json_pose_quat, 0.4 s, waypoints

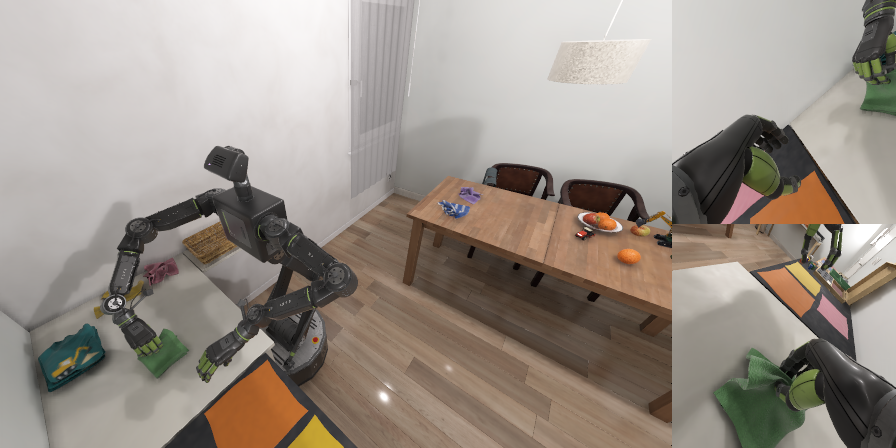R 537 -31 841, 0 0 -100, -8 100 0, 7, tips 16 40 122, 21 63 125, 4 62 125, -12 58 122, -27 59 109. L 444 293 931, 41 -11 -91, -88 22 -42, 51, tips 15 -14 125, 21 -80 125, 4 -80 126, -13 -80 122, -28 -83 110. Base. Camera 496 874 1774, -63 -52 -58, -62 78 -4
{"right": {"position": [0.537, -0.031, 0.841], "rotation": [0.001, 0.039, -0.999, 0.001], "gripper": 0.007, "thumb": [0.016, 0.040, 0.122], "index": [0.021, 0.063, 0.125], "middle": [0.004, 0.062, 0.125], "ring": [-0.012, 0.058, 0.122], "little": [-0.027, 0.059, 0.109]}, "left": {"position": [0.444, 0.293, 0.931], "rotation": [0.128, -0.601, 0.770, -0.173], "gripper": 0.051, "thumb": [0.015, -0.014, 0.125], "index": [0.021, -0.080, 0.125], "middle": [0.004, -0.080, 0.126], "ring": [-0.013, -0.080, 0.122], "little": [-0.028, -0.083, 0.110]}, "base": [0.000, 0.000, 0.000]}

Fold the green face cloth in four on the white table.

{"right": {"position": [0.537, -0.032, 0.886], "rotation": [0.002, 0.039, -0.999, 0.000], "gripper": 0.000, "thumb": [0.017, 0.054, 0.117], "index": [0.020, 0.051, 0.121], "middle": [0.004, 0.058, 0.123], "ring": [-0.012, 0.057, 0.122]}, "left": {"thumb": [0.015, -0.013, 0.125], "little": [-0.027, -0.083, 0.110]}}
